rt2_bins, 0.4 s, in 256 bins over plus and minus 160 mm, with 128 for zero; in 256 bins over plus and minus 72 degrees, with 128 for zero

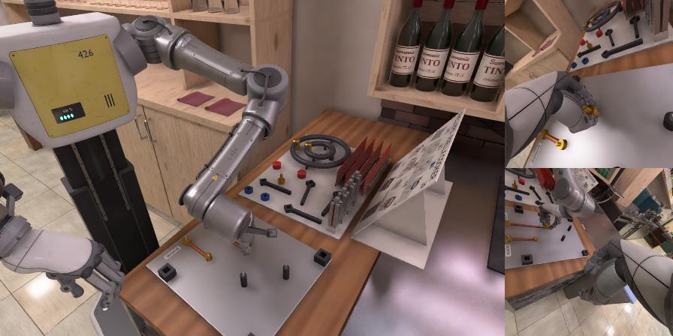R 564 -177 221, 0 -1 -100, 64 77 0, 38, tips 14 24 134, 25 78 135, 6 78 135, -11 78 131. L 549 165 39, 0 0 -100, 71 -71 0, 16, tips 16 -34 133, 26 -67 135, 6 -66 135, -12 -46 60. Base. Camera 990 -165 676, -63 52 -58, 66 75 -5

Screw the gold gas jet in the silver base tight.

0 128 128 128 128 128 128 161 128 128 128 128 128 128 128 128 128 128 128 128 128 128 128 128 128 128 202 128 137 129 129 121 130 128 122 130 128 128 128 128 128 128
